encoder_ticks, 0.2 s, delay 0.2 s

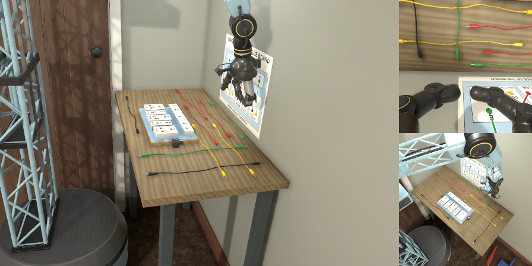R joints 37 69 15 93 -22 14 -105, 718 -269 187, 18 8 -98, -8 100 6, 13, tips 0 -20 158, 30 122 159, 0 17 160, -30 125 157. Torso joints 903. Camera 265 -1342 616, 24 86 -44, 97 -23 8
2466,2827,2221,3106,1799,2204,856,13,0,-20,158,30,122,159,0,17,160,-30,125,157,903

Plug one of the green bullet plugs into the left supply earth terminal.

2495,2980,2236,2993,1757,2138,825,13,0,-19,157,30,125,156,0,17,160,-30,124,156,903
